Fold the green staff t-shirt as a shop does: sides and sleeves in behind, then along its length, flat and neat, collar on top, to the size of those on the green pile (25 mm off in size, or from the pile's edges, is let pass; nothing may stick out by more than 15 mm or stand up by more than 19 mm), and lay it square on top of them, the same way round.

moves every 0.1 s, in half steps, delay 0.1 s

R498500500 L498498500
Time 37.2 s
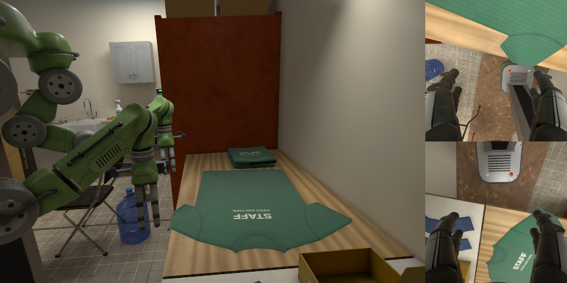C515 R448584389500600500474500596126t518426647i518574647m482574647r482426647e401549335 L444584478500600500526500403126t518574647i518426647m482426647r482574647e384547437

B501502499
B505508497
B511516495
B516524493
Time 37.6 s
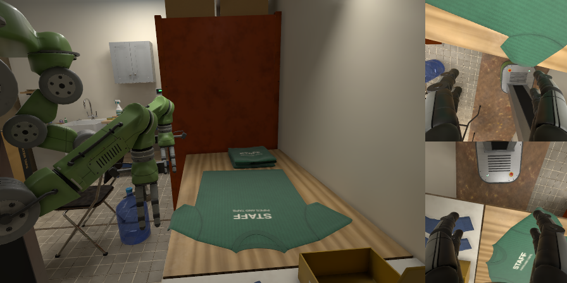C515 R449584391500600501474499597126t518426647i518574647m482574647r482426647e402549339 L446583480500600501525501403126t518574647i518426647m482426647r482574647e386547441

R502500509 L502506509 B521531490
B526538487
B530545485
B533550484
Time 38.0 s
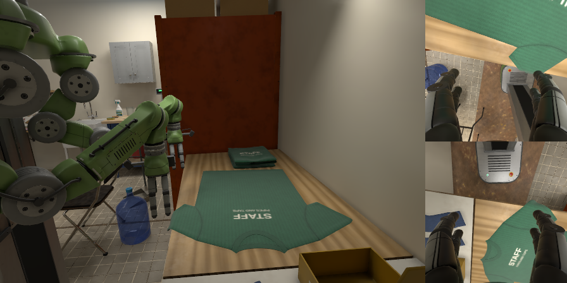C515 R456584407500600500478500598126t518426647i518574647m482574647r482426647e407549355 L456584496500600500522500402126t518574647i518426647m482426647r482574647e394547457

B536553482
B539556481
B540559481
B541560481
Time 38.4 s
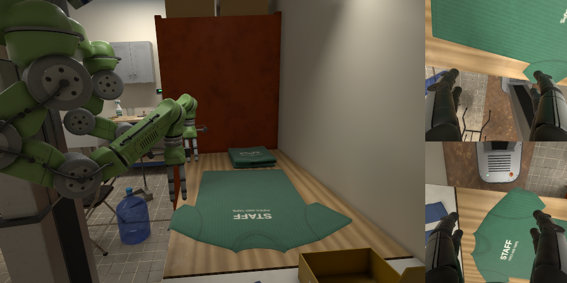C515 R466584429500600500483500599126t518426647i518574647m482574647r482426647e415549379 L471584517500600500517500401126t518574647i518426647m482426647r482574647e408547482

B540559480
B539558481
B538556482
L497496495 B536552483
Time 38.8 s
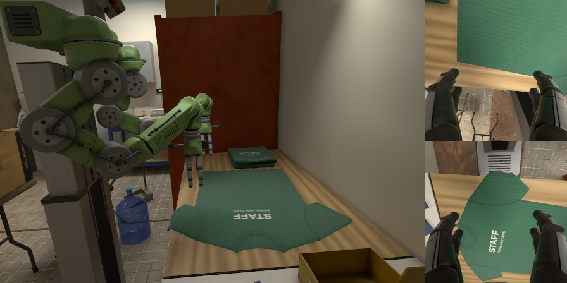C515 R479584452500600500489500599126t518426647i518574647m482574647r482426647e425549405 L489585540500600500511500401126t518574647i518426647m482426647r482574647e424547508

B532547484
B528542486
B524536488
B520529490
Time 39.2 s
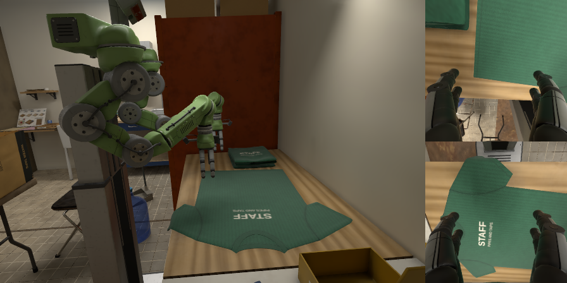C515 R490584468500600500493500600126t518426647i518574647m482574647r482426647e433549423 L503585555500600500507500400126t518574647i518426647m482426647r482574647e436547526

B514522493
B509514495
hold
hold
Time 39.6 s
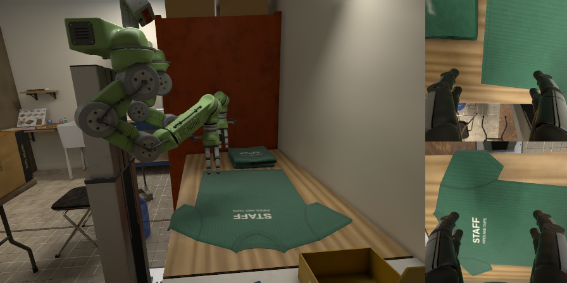C515 R493584473500600500494500600126t518426647i518574647m482574647r482426647e436549429 L508585561500600500506500400126t518574647i518426647m482426647r482574647e441547532

hold
R499500494500498500500 L500496498500502500500 B500500500
R505500497500496500500t500501500i500499500m500499500r500501500 L505498505500504500500
R513500495500494500500t500505501i500493502m500493502r500507502 L509498508500506502500
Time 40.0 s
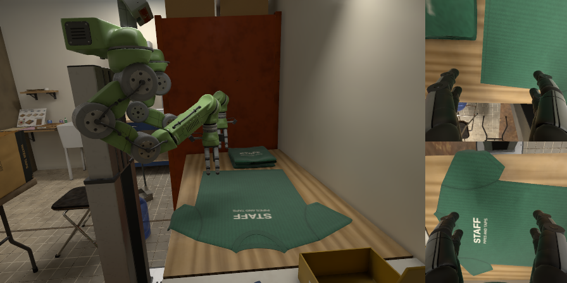C515 R493584471500600500493500600126t518426647i518574647m482574647r482426647e436549429 L508584560500600500504500400126t518574647i518426647m482426647r482574647e441547533

R517500489500490500500t500502500i500498500m500498500r500502500 L510496508502510502500
R521500480500486500500t500503501i500496501m500496501r500504501 L517492508502516500500
R524500473500484500500t500507502i500490503m500490503r500510503 L519490506504518501500
R530498467500480498500t500502500i500500499m500500499r500500499 L525486507503522503500
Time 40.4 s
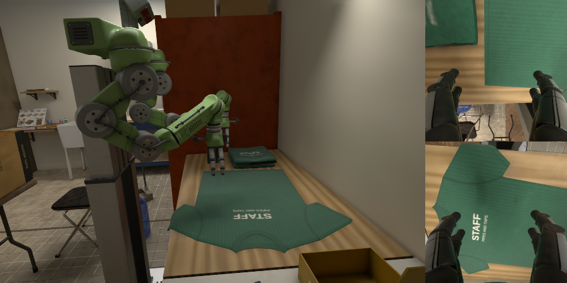C515 R498584468499600500484500599121t518431648i518568648m482568648r482432648e437548430 L512583562498600501494501400126t518574647i518426647m482426647r482574647e445546534

R534500464500476498500t500505501i500492502m500492502r500508502 L528484510503526503500
R541500460500472500500t500497498i500505497m500505497r500495497e517500508 L534484515503530503500
R546500457498470500500t500502498i500500498m500500498r500500498e523504509 L535484518505532505500
R546500457498470498500i500501498m500501498r500499498e525502507 L537482518505534505500
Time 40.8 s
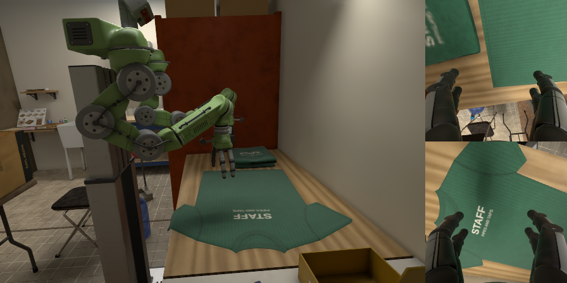C515 R506585460499600500465499594117t518433647i518566648m482566648r482434648e440548431 L519580565496600505473503404126t518574647i518426647m482426647r482574647e454543537

R546502457500470498500t500505499i500498499m500498499r500502499e525500505 L537480516505534503500
R545502454500470498500t500505500i500496500m500496500r500504500e530502504 L535480516503534503500
R545500452498470498500t500505501i500496500m500496500r500504500e534502505 L535482516503534503500
R547500455498468500500i500496500m500496500r500504500e536498504 L535482516505534503500
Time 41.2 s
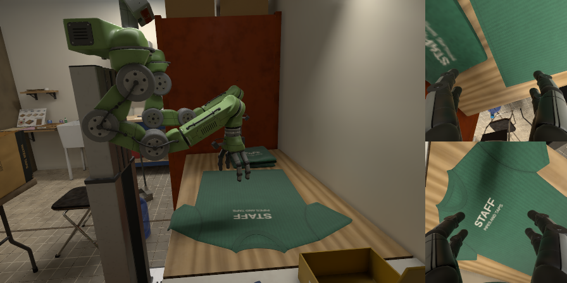C515 R516585451500600500445499584107t518439646i518562647m482562647r482438647e446548432 L527576569494599508450504413126t518574647i518426647m482426647r482574647e462540539

R546500457500468500500t500502500i500496500m500496500r500504500 L535482516505532503500
R547500455500470498500i500496500m500496500r500504500 L537480516505532503500
R545500454498470498500t500504500i500495500m500495500r500505500 L537482516505534503500
R545500454498470498500t500505500i500495500m500495500r500505500 L535482516505534503500
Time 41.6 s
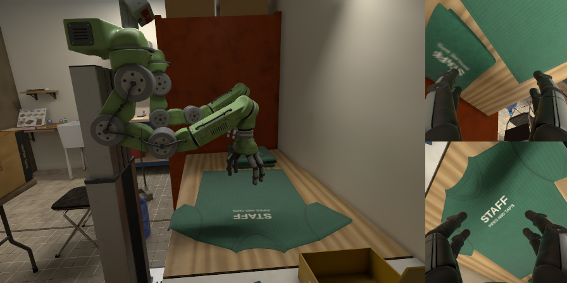C515 R526586441499600500428499569100t518442647i518558647m482558647r482442647e454546432 L535573573493599513431505428126t518574647i518426647m482426647r482574647e471538541

R547500455500470498500t500505500i500495500m500495500r500505500 L535480516503534503500e537486510
R547500455500470498500t500507500i500495500m500495500r500505500 L535480516503534503500e535482510
R547498455498470498500t500508500i500495500m500495500r500505500 L535482516505534503500e535486508
R545500454498470498500t500507500i500495500m500495500r500505500 L535484516505532503500e535490508
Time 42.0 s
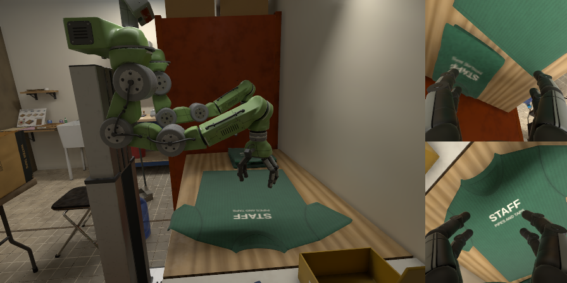C515 R537586432499600500414499551086t518450647i518552647m482552647r482448647e462544430 L543569576494598518415504448126t518574647i518426647m482426647r482574647e478535543

R545500454500468498500t500507500i500495500m500495500r500505500 L535482516505532503500e533488507
R546500457500468498500i500495500m500495500r500505500 L535480518505534503500e531484507
R546500457498470498500t500501500i500495500m500495500r500505500 L534482515503534503500e529482508
R542500458498472498500i500495500m500495500r500505500 L532482515503532503500e527484508
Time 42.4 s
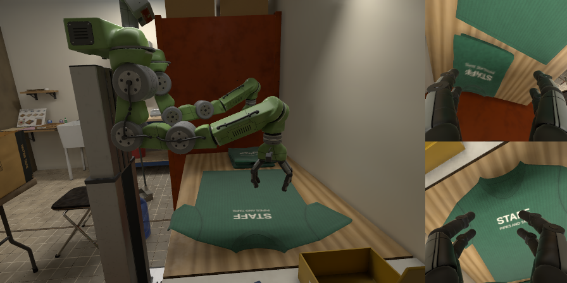C515 R547586422499600501405499530074t518456647i518546647m482546647r482454647e472541427 L551566580495597522405502470126t518574647i518426647m482426647r482574647e484531545

R537500461500474498500t500502500i500495500m500495500r500505500 L530484515503528503500e525486505
R531498468500478498500t500501500i500495500m500495500r500505500 L524486513504524501500e522488505
R528498473498482498500t500504500i500495500m500495500r500505500 L520486510504520501500e518492504
R521500478498486498500t500505500i500496500m500496500r500504500e517496496 L515490507504516501500e518498504
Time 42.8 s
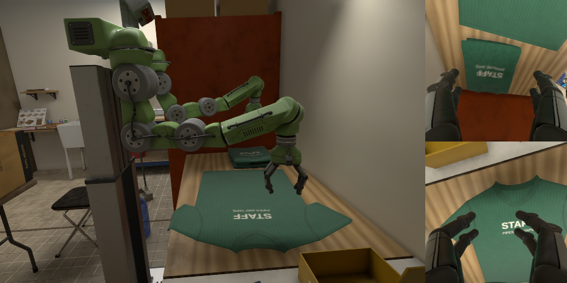C515 R554586415499600501401499514068t518457647i518541647m482541647r482459647e479538424 L557563583497597525401501487126t518574647i518426647m482426647r482574647e489528546

R514500481500488498500m500497500r500503500 L511492504502514500500
R509498488500492498500t500505499i500492499m500492499r500508499 L507494504502510500500
R506498493500496500500t500509499i500485498m500485498r500515498 L503496503
R500498498500498500500t500501500i500501500m500501500r500499500 L500496500500502500500
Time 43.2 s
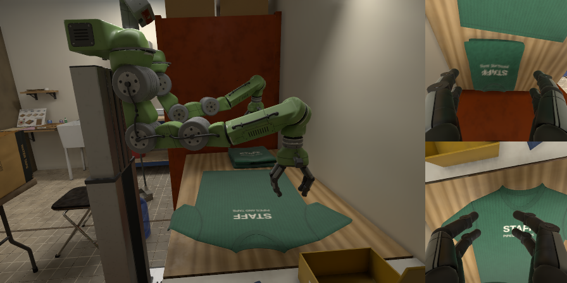C515 R557587412500600501400500508053t518464646i518533646m482533646r482467646e481537423 L560562584498597526400500495126t518574647i518426647m482426647r482574647e491528546

R498498500t500498501i500505501m500505501r500495501
hold
Rt500498500
hold
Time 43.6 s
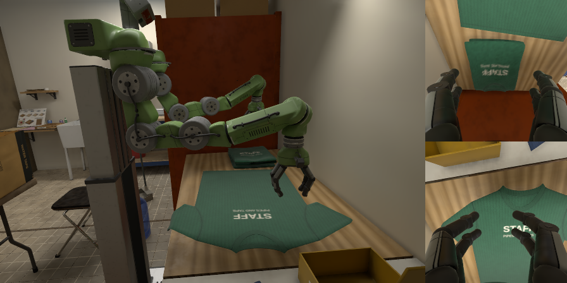C515 R557587412500600501400500507059t518462647i518538647m482538647r482462647e481537423 L560562584499597526400500495126t518574647i518426647m482426647r482574647e491528547

hold
L496498499
R496498499
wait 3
R498502500 L496502499
R498514500e504522501 L496512499
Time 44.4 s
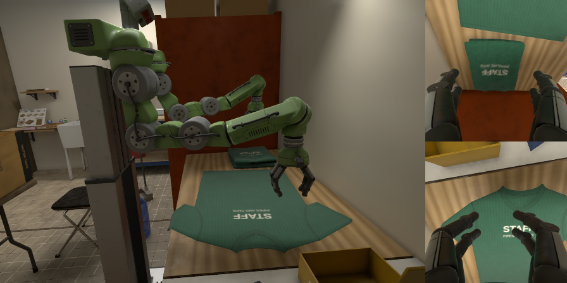C515 R557587412500600501400500507059t518462647i518538647m482538647r482462647e481538423 L560562584499597526400500495126t518574647i518426647m482426647r482574647e491528546

R498530500 L498528500
R498544500e502546500 L498544500e502544500
R498546500e502548500 L498548500e502550500
R496552499e502552500 L496554499e502554500
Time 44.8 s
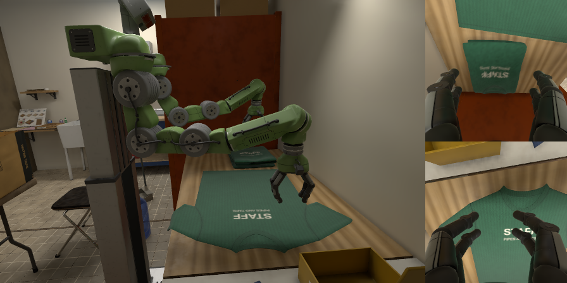C515 R557595412500600501400500507059t518462647i518538647m482538647r482462647e481546423 L559571584498597526400500495126t518574647i518426647m482426647r482574647e491536546

R498546500e502546500 L498544500e502546500
R498544500e502546500 L498542500e502544500
R498542500e502546500 L496542499e502544500
R498540500e504544501 L496540499e502544500
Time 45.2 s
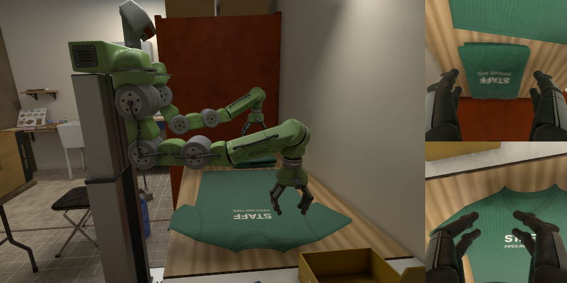C515 R557605412500600501400500507059t518462647i518538647m482538647r482462647e481556423 L560581584499597526400500495126t518574647i518426647m482426647r482574647e491546546

R498538500e502542500 L498538500e504542501
R498530500e504536501 L498528500e506534501
R498516500e504520501 L498514500e504520501
R498502500 Le504508501
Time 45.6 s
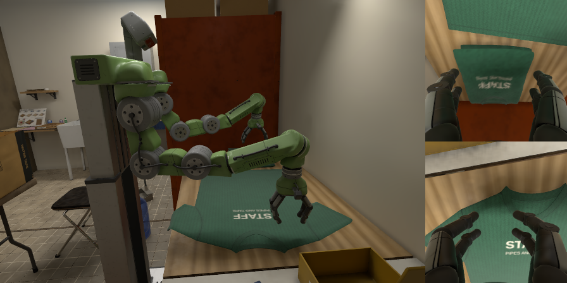C515 R557611412500600501400500507059t518462647i518538647m482538647r482462647e482563423 L560587584499597526400500495126t518574647i518426647m482426647r482574647e491553547

hold
hold
hold
L498502498i500501500m500501500r500499500
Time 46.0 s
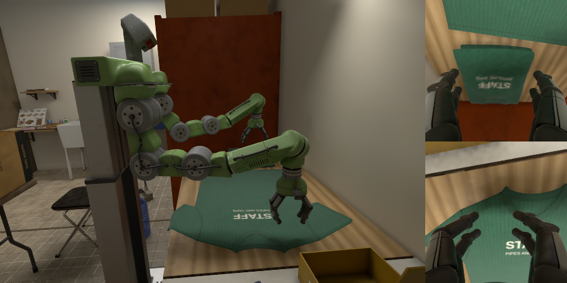C515 R557611412500600501400500507059t518462647i518538647m482538647r482462647e482563423 L560587584499597526400500495126t518574647i518426647m482426647r482574647e491553547

R498502500 L501502494t500498500i500502500m500502500r500498500
R500504500 L504504489498500500500t500496501i500506502m500506502r500494502
R500506500 L505508485496502499500t500498500i500502500m500502500r500498500
R502506500 L508512481496502499500t500498501i500504501m500504501r500496501
